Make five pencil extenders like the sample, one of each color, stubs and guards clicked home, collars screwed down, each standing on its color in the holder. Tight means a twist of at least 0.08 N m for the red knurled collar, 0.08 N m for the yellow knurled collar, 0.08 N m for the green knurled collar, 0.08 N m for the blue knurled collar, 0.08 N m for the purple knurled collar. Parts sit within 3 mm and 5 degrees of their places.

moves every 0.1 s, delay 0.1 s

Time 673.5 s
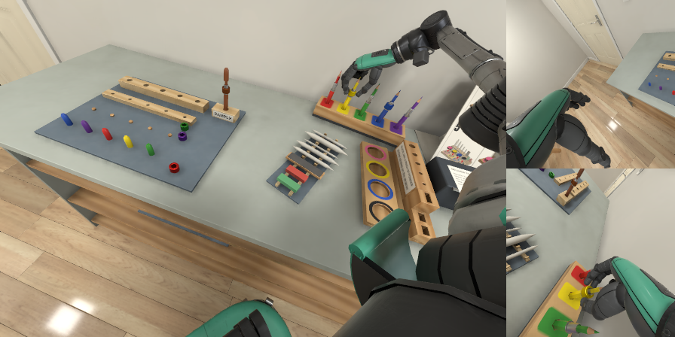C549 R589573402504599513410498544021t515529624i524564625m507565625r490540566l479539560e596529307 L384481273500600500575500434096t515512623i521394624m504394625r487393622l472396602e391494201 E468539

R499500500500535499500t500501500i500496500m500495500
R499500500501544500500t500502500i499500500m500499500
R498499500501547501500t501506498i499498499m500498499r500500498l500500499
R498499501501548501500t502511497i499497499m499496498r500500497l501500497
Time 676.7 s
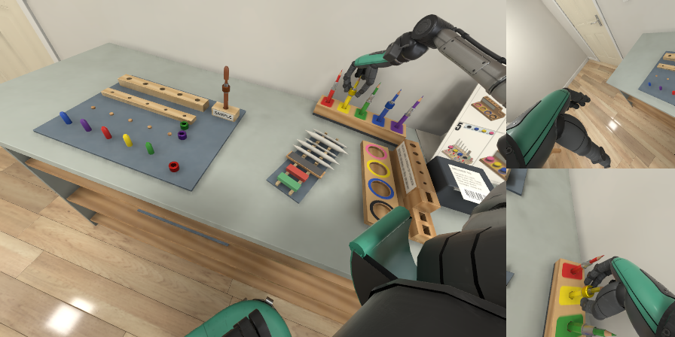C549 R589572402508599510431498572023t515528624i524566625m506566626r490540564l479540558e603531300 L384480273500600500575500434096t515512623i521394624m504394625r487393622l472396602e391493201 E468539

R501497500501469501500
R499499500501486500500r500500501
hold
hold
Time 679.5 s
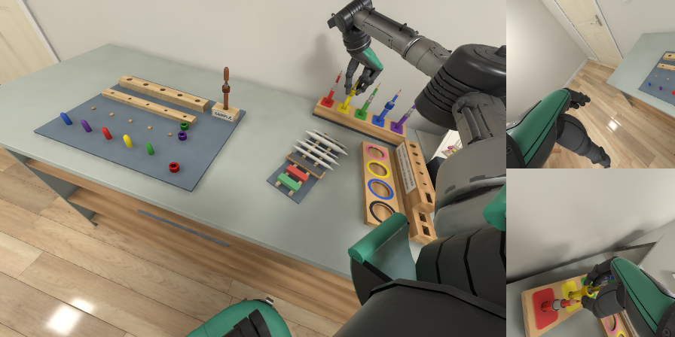C549 R588573403504599489597499525016t515532624i524563625m506562625r490542556l478542551e581528317 L384481273500600500575499434096t515512623i521394624m504394625r487393622l472396602e391493201 E468539

R500500499500459500500t500498500i500502500m500502500
R500501497500448501500t500498500i500502500m500502500
R500500497500445501500i500502500m500502500
R500500497500444501500t500498500i500501500
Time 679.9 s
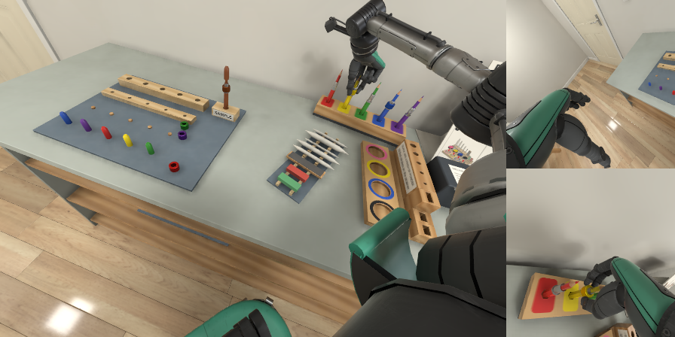C549 R588572402510599493567499574021t515529624i524566625m506564625r490541557l478542552e599530304 L384480273500600500575499434096t515512623i521394624m504394625r487393622l472396602e391493201 E468539

R500500498500444501500r500499502l500500501
R501500498500446501500m500501500
R501500498500449501500r500499506l501498504
R501499499500450501500l501499503
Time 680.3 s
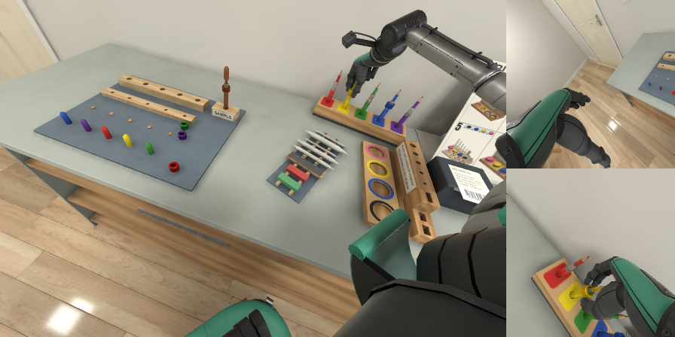C549 R588572402512599502495499600023t515528624i524566625m506566625r490540559l478542553e607532295 L384481273501600500575499434096t515512623i521394624m504394625r487393622l472396602e391493201 E468539

R502499499500451501500l501499503
R502499499500452501500r500500503
R502499499500454501500l500500502
R502499500500456501500r500500502e472490531
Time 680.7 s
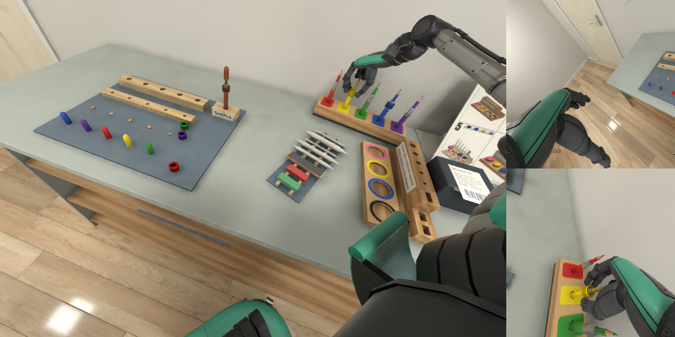C549 R589572402508599509432499573023t515528624i524566625m506566625r490540564l478540556e603531300 L384480273500600500575500434096t515512623i521394624m504394625r487393622l472396602e391493201 E468539

R501499500501467501500l500500502
Rr500500501
R500500499500496500500
Rl500499501
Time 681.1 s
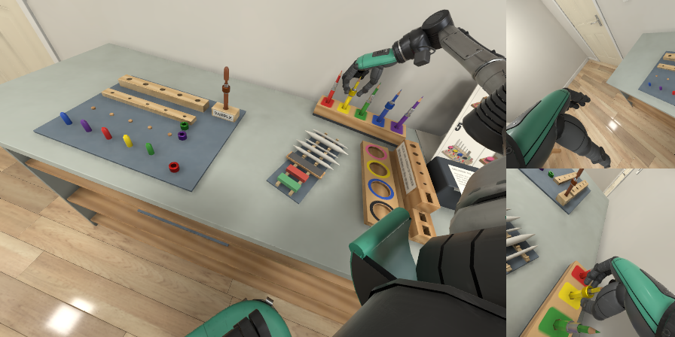C549 R589572402504599513410498543023t515528624i524566625m506566625r490540565l478540559e596529307 L384481273500600500575499434096t515512623i521394624m504394625r487393622l472396602e391493201 E468539

hold
Rl501499501
R500500500500501500500t500504500i500496500m501495500
R500500501500502500500
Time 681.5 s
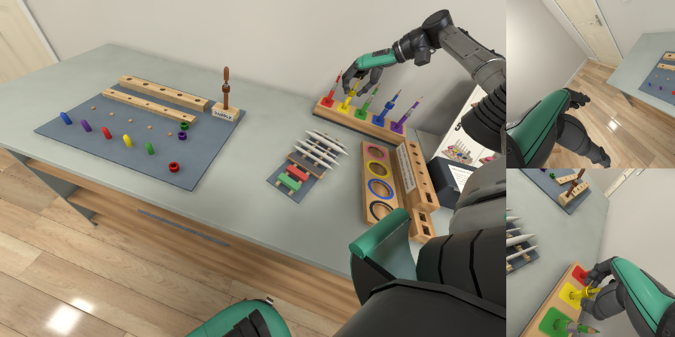C549 R589572402504599513410498543022t515528624i524566625m506565625r490540566l479539560e596529307 L384481273500600500575499434096t515512623i521394624m504394625r487393622l472396602e391493201 E468539

R501500501500513499500t500504500i500495500m500495500
R500500501499529499500t500499500i499495500m499500500
R499500500500540500500i499495500m500501500
R498500500501545500500t501504499i499500500m500497499
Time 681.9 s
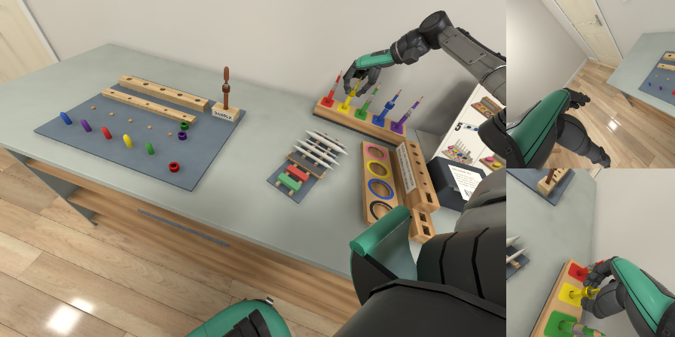C549 R589573402508599509431499572018t515529624i524560626m506563626r490540566l479539560e603531299 L384481273500600500575499434096t515512623i521394624m504394625r487393622l472396602e391493201 E468539

R498499501501547500500t501509498i499499499m500494498r500501498l500500498
R499499502501549500500t501513497i499497498m500492497r500500497
R499499502501550500500t501511497l501500497
R499499502501552500500i500496498r500500497
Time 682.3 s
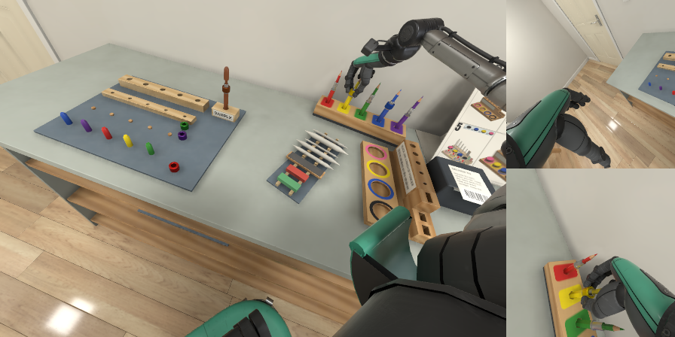C549 R588573402512599502493499600015t515532624i523560625m507563626r490540563l479539558e606532295 L384481273500600500575499434096t515512623i521394624m504394625r487393622l472396602e391493201 E468539

R500499502501554500500i500496499m499492497r500500497l501501497
R501499502500556499500e475490530
R501498502499557499500r500500497l500500498
R501497502499557499500t500510497l500500498
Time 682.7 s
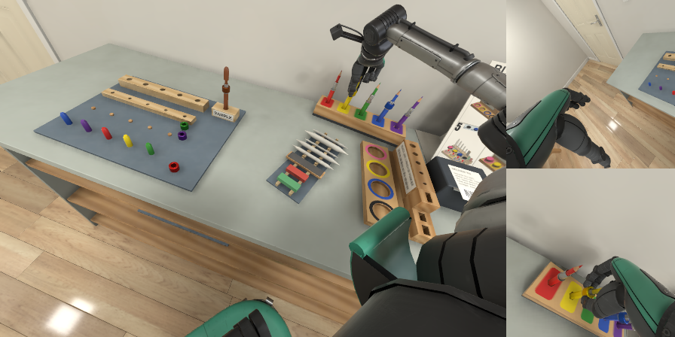C549 R588572403508599494566499575015t516532624i524559625m506563626r490540560l479540555e597529306 L384481273500600500575500434096t515512623i521394624m504394625r487393622l472396602e391493201 E468539

R501499501500556499500
R500498499500544499500i499497499r500501498l500501498
R499498498499523499500
R500499498
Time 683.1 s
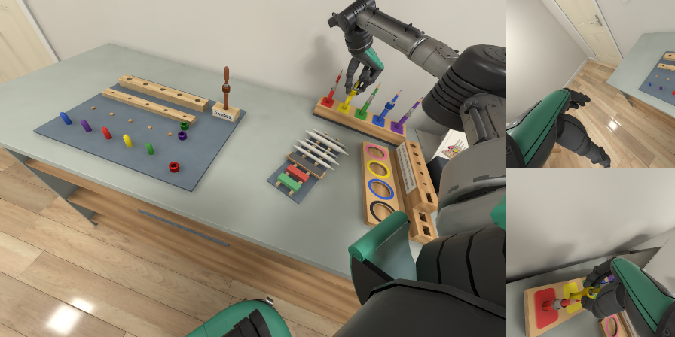C549 R588573403503599490597500525014t515532624i523559625m506563626r490541558l479540552e580527317 L384481273500600500575499434096t515512623i521394624m504394625r487393622l472396602e391493200 E468539

Rr499501498l500501499
hold
hold
R500499499500499500500t500505499i500498500m500496499
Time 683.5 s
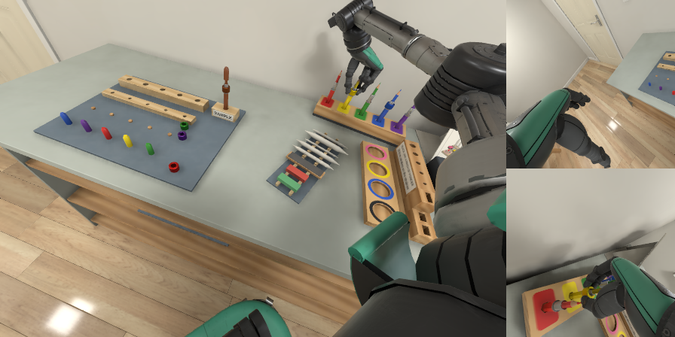C549 R588573403503599489597500525014t516532624i523559625m506563626r490541556l478541551e580527318 L384481273500600500575500434096t515512623i521394624m504394625r487393622l472396602e391493201 E468539

R500499499500495500500t500501500i500499500m500499500r501500501
R500499499500477500500t500499500i500501500m500501500e527498485
R500500499500459500500t500499500i500502500m500502500
R500501497500448501500t500498500i500503500
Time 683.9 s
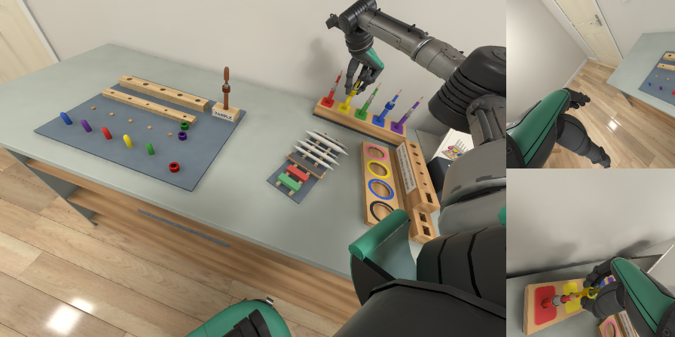C549 R588573403507599491585499553017t516530624i524561625m506564626r491541557l478541551e590528312 L384481273501600500575499434096t515512623i521394624m504394625r487393622l472396602e391493201 E468539

R500501497500445501500m500502500
R500500498500444501500
R500500498500444501500i500501500l500499501
R500500498500446501500i500502500m500501499r500498503l500498504
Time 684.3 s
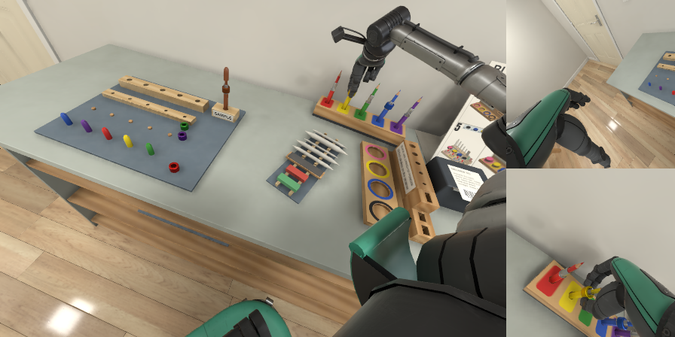C549 R588573403512599498521499598021t516529624i524563625m506566626r491541557l478541552e604532298 L384481273501600500575499434096t515512623i521394624m504394625r487393622l472396602e391493201 E468539

R501499499500449501500i500502500m500500499l500499503
R502499499501451501500i500502500r499499506
R502499499501451501500t500499500l500500502
R502500499500452501500
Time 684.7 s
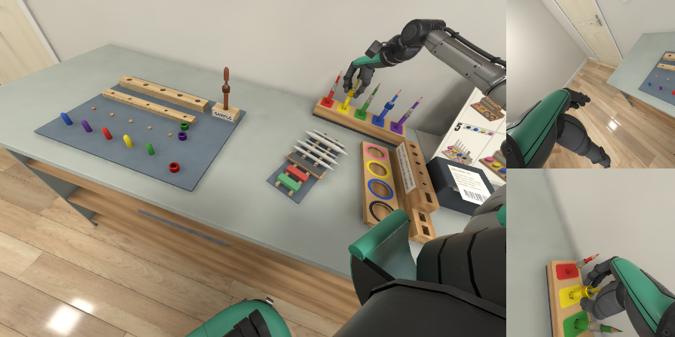C549 R589573402511599507451499587022t516529624i524565625m506566625r490540563l478540555e606532296 L384481273500600500575500434096t515512623i521394624m504394625r487393622l472396602e391493201 E468539

R502499500500455501500r500500502
R502499500500458501500r500500502l500500502e472491531
R500498500501469501500
R500497501501485500500
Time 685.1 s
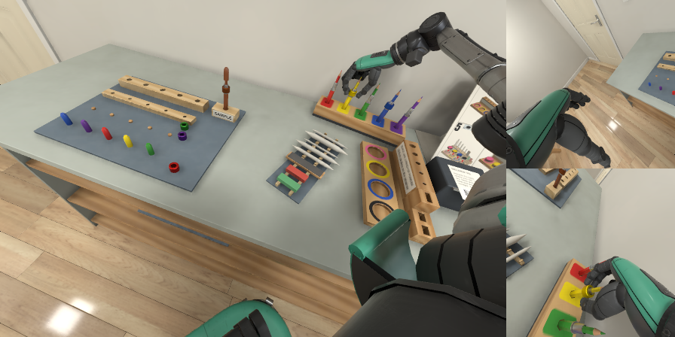C549 R589572402504599513411498546023t515528624i524565625m506566625r490540565l478540557e596529306 L384481273500600500575500434096t515512623i521394624m504394625r487393622l472396602e391493201 E468539

R500500499500496500500l501500501
Rr500500501l501500501
Rl501499502
Rt500505500i500496500m500495500
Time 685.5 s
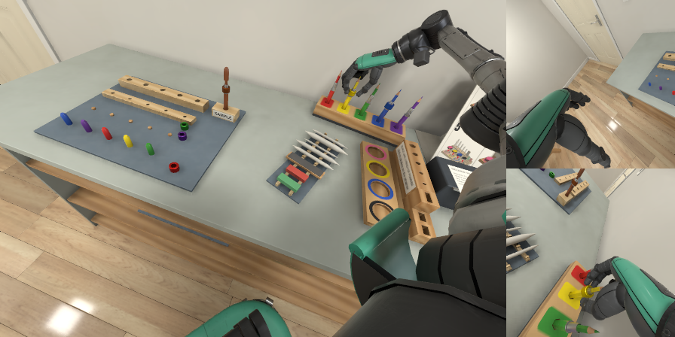C549 R589572402504599513410498543023t515528624i524565625m506566625r490540566l479539559e595529307 L384481273500600500575500434096t515512623i521394624m504394625r487393622l472396602e391493201 E468539

R500500499500502500500
R499500499499514499500i500496500m500495500
R499500499499531499500t500499500i500495500m500500499
R499500500500543500500t500504499i500499500m500498499r500500499l500500499
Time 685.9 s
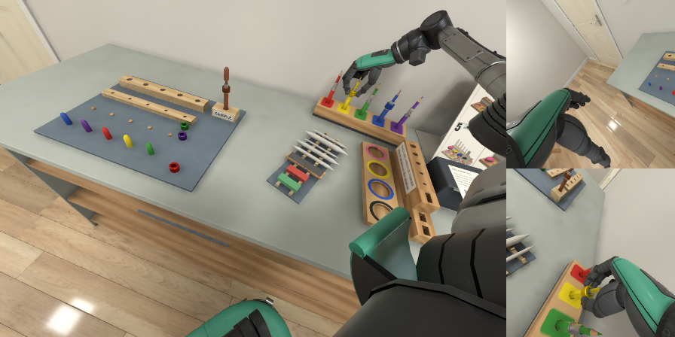C549 R589573402508599510421500561017t515530625i524562625m506563626r490540566l479539560e601530302 L384481273501600500575499434096t515512623i521394624m504394625r487393622l472396602e391493201 E468539

R499500500502547501500t501509497i499498499m500496498r500500498l500501498
R499499501502548500500t502513496i499497498m500493498r500500497l501500497
R498499502501549500500r500500497l501500497
R498499502501551500500t501510497i499495498r500500497l501500497
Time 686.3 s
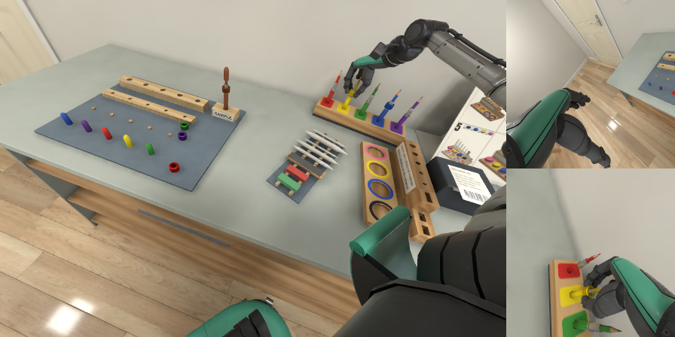C549 R588573402511599504478499598015t516532624i524562625m506563625r490540564l479539557e607533294 L384481273500600500575499434096t515512623i521394624m504394625r487393622l472396602e391493201 E468539

R499498502501553500500r500500497
R500498502500555500500r500500497l500500498
R500498502500556500500r500500497l500500498e474489531
R500498501500556500500
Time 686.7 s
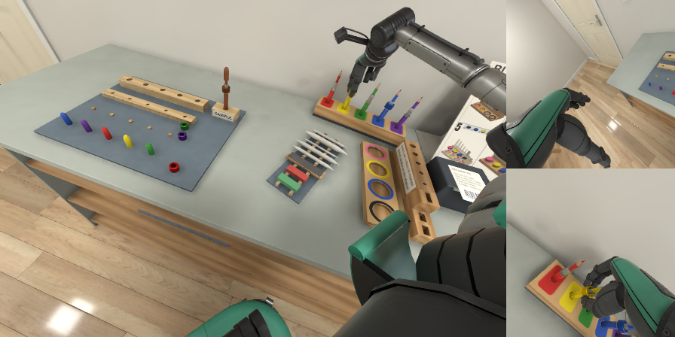C549 R588573403509599495553499585015t516532624i524561625m506563626r490539560l479539554e600530303 L384481273500600500575500434096t515512623i521394624m504394625r487393622l472396602e391493201 E468539

R501497501500556499500i499496499r500501497l500501498
R501498501499556499500
R500498500499541499500
Rr500501499l500501499
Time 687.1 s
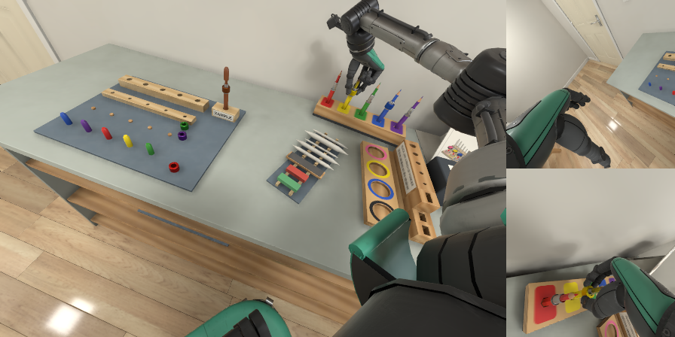C549 R588573403503599490596500528015t516532624i524561625m506563626r490540558l479540552e582527316 L384481273500600500575500434096t515512623i521394624m504394625r487393622l472396602e391493200 E468539

R500498498500504500500
hold
Rr499501499l500501499
Rt500509498
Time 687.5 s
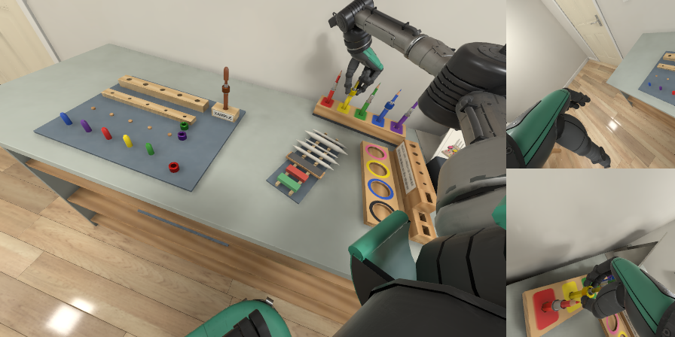C549 R588573403503599490597500525016t516532624i524561625m506563626r490541557l478541551e581527317 L384481273500600500575500434096t515512623i521394624m504394625r487393622l472396602e391493201 E468539

Rt500504499i500498500m500497499r500501500
R500498499500498500500t500499500i500501500m500501500r501499501l500499501
R500499499500482500500t500499500
R500500499500461500500t500498500i500502500m500502500
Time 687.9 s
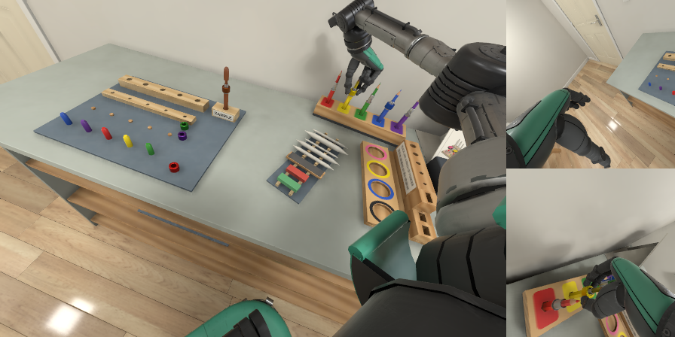C549 R588573403504599490594500534018t516530624i524563625m506564626r491541557l478541552e584527315 L384481273501600500575499434096t515512623i521394624m504394625r487393622l472396602e391493201 E468539

R500500498500448500500i500502500
R500500497500445500500
R500500497500444501500m500501500r500500501l501500501
R500501498500444501500t500499500i500501500r500499503l501499504
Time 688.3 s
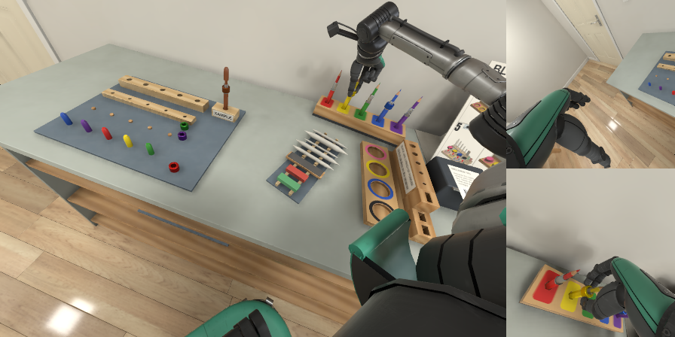C549 R588573402510599496544499590021t516529624i524565625m506566626r491540558l478541552e602531301 L384481273501600500575499434096t515512623i521394624m504394625r487393622l472396602e391493201 E468539

R500500499501446501500r499501504
R501500499501449501500r499501504l500499504
R502500498501450500500r499500503l500499503
R502499499501451500500m500500499r500500502
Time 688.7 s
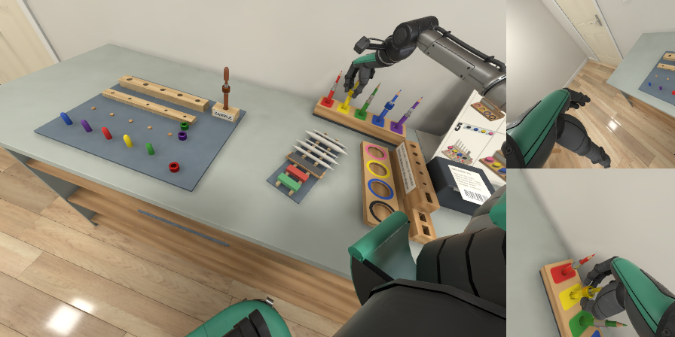C549 R588573402511599505470499596022t516529624i524565625m506566626r490541562l478539557e607532294 L384481273501600500575499434096t515512623i521394624m504394625r487393622l472396602e391493201 E468539

R502499499500452501500r500500502l500500502
R501500500500453501500t499499500r500500502
R502499500501454501500r500500502e472491532
R501498500501466501500i500501500l501500501
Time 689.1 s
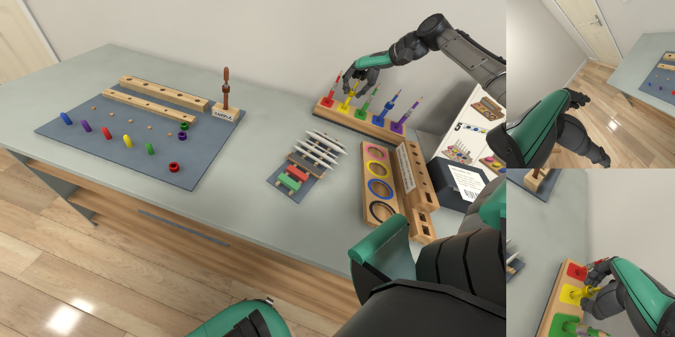C549 R589573402505599511417498556023t515528624i524565625m506566625r490540565l478539559e600531303 L384481273500600500575500434096t515512623i521394624m504394625r487393622l472396602e391493201 E468539

R500497500501484500500r500500501
hold
hold
R500499500
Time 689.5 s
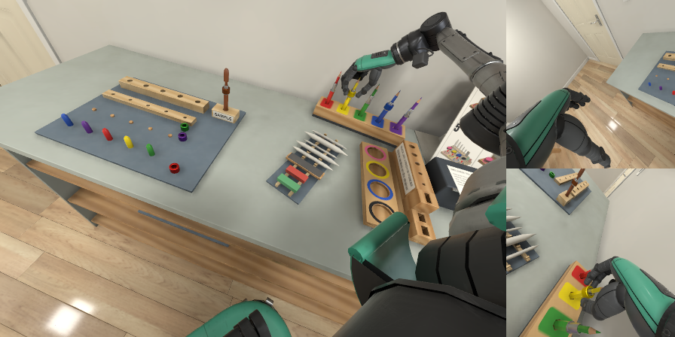C549 R589573402504599513410498543024t515528624i524566625m506566625r490540566l479539559e596530307 L384481273500600500575499434096t515512623i521394624m504394625r487393622l472396602e391494201 E468539

R500499501500501500500t500504500i500496500m500496500
R500499501500505500500
R500500500500520500500t500504500i500496500m500496500
R499501500500535500500t500499500i500495500m500500501
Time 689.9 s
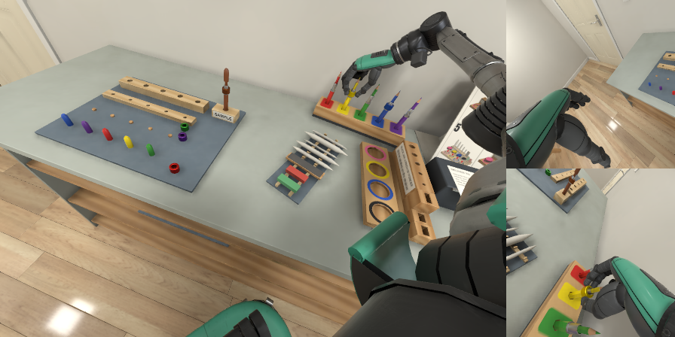C549 R589573402506599512416498554018t515530624i524563625m506563625r490540566l479539559e599530304 L384481273501600500575499434096t515512623i521394624m504394625r487393622l472396602e391493200 E468539

R499500499501544500500t501502500i499499500m500499500
R498499500501547500500t501507498i499498499m500497498r500500499l500500499
R498499501501548500500t501511497i499497498m500495497r500500497l500500497
R498499502501548500500t501511497m499494497
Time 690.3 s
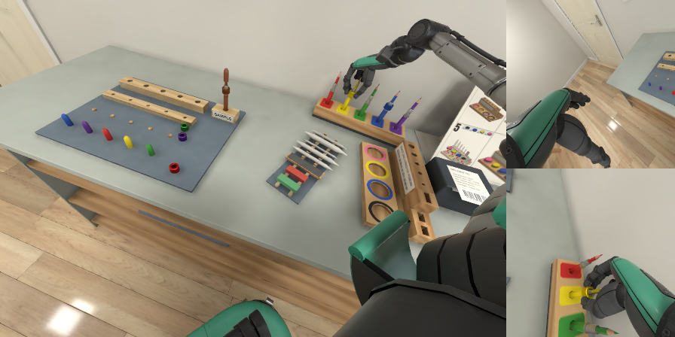C549 R588573402511599506466498594016t515532624i523561625m507564625r490540565l479539558e607533295 L384481273500600500575499434096t515512623i521394624m504394625r487393622l472396602e391494201 E468539

R499499502501549500500i499496499m499493498r500500497
R499499502501552500500r500500497l501501498
R500498502501554500500l501501498
R500498502500556500500r500500497l501501498e471491532
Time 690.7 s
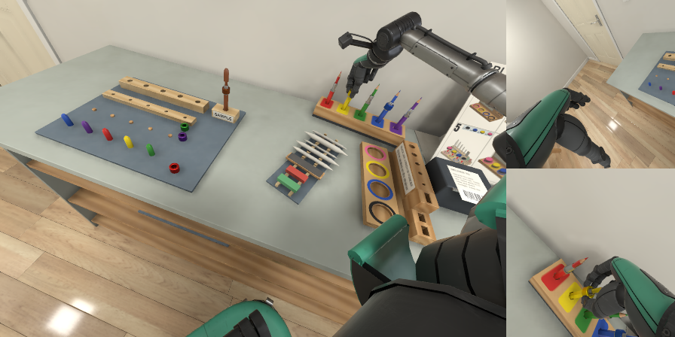C549 R588573403511599498538498592015t515532624i523561625m506563626r490540561l479540555e602532300 L384481273500600500575500434096t515512623i521394624m504394625r487393622l472396602e391494201 E468539

R501498502500557500500r500500497l500500498e462486537
R502498501500557499500
R502497500499554499500i500496499r500501497l500500498
R500498499499536499500
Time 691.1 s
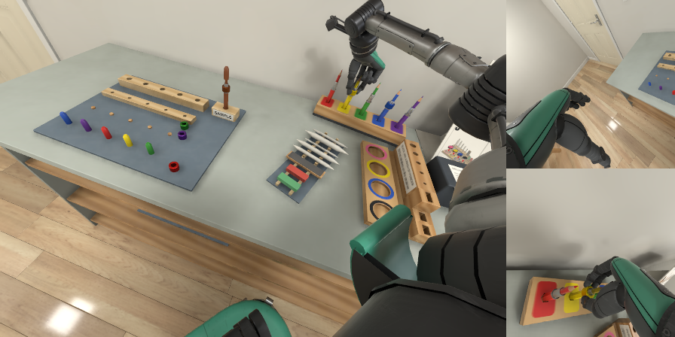C549 R589572403505599491593499537015t515532624i523560625m506563626r490540558l479540553e585526314 L384481273500600500575499434096t515512623i521394624m504394625r487393622l472396602e391493201 E468539

R499498498499515499500
Rt500507498i500498499m500495498r499501499l500501499
Rt499506498
Rt499505498i499499499m500496498
